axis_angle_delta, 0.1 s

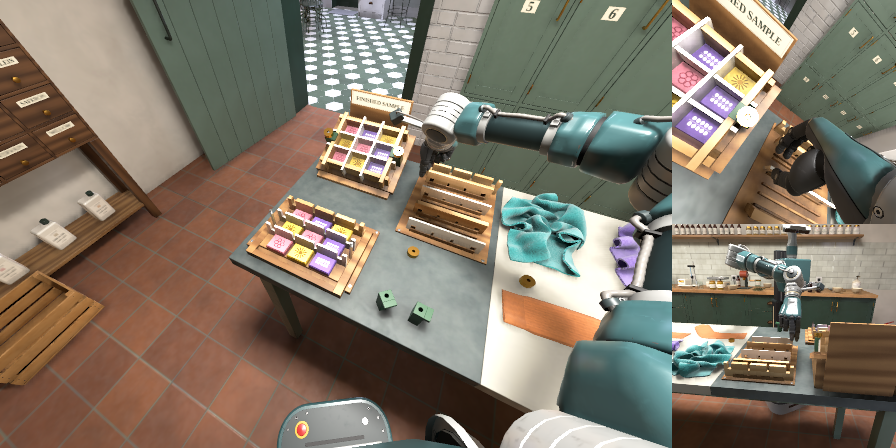R 655 -313 113, -1 0 -100, 84 -54 -1, 21, tips 15 29 124, 24 65 125, 7 65 126, -9 40 66, -21 39 60. Base. Camera 129 -12 555, 62 -6 -78, -10 -99 0

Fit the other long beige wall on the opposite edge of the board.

position: 1.5 -5.7 -0.8; rotation: -0.26 -0.93 -0.27 0.1; gripper: 2.1; thumb: 0.0 0.0 0.0; index: 0.0 0.0 0.0; middle: 0.0 0.0 0.0; ring: 0.0 0.0 -0.1; little: 0.0 0.0 0.0
